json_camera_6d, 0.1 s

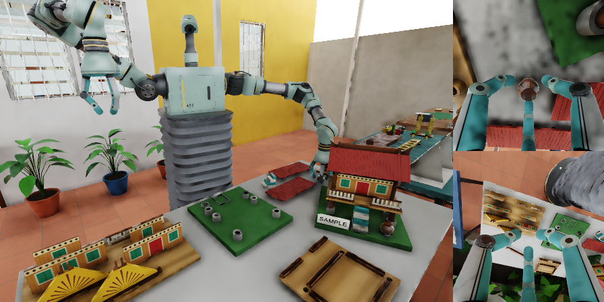R -341 -121 640, 2 94 33, 90 -16 40, 29, tips 0 -23 147, 20 11 147, -20 11 147. L 471 134 1109, 2 94 33, -38 31 -87, 52, tips 0 34 147, 29 -17 147, -29 -17 147. Base. Camera 530, -2 -94 -33
{"right": {"position": [-0.341, -0.121, 0.640], "rotation": [-0.426, -0.291, 0.857, 0.904, -0.158, 0.396], "gripper": 0.029, "thumb": [0.000, -0.023, 0.147], "index": [0.020, 0.011, 0.147], "middle": [-0.020, 0.011, 0.147]}, "left": {"position": [0.471, 0.134, 1.109], "rotation": [0.924, 0.113, -0.366, -0.383, 0.313, -0.869], "gripper": 0.052, "thumb": [0.000, 0.034, 0.147], "index": [0.029, -0.017, 0.147], "middle": [-0.029, -0.017, 0.147]}, "base": [0.000, 0.000, 0.000]}

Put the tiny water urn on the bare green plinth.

{"right": {"position": [-0.341, -0.121, 0.640], "rotation": [-0.426, -0.291, 0.857, 0.904, -0.159, 0.396], "gripper": 0.030, "thumb": [0.000, -0.023, 0.147], "index": [0.020, 0.011, 0.147], "middle": [-0.020, 0.011, 0.147]}, "left": {"position": [0.471, 0.134, 1.109], "rotation": [0.923, 0.112, -0.367, -0.383, 0.314, -0.869], "gripper": 0.042, "thumb": [0.000, 0.029, 0.147], "index": [0.025, -0.014, 0.147], "middle": [-0.025, -0.014, 0.147]}, "base": [0.000, 0.000, 0.000]}
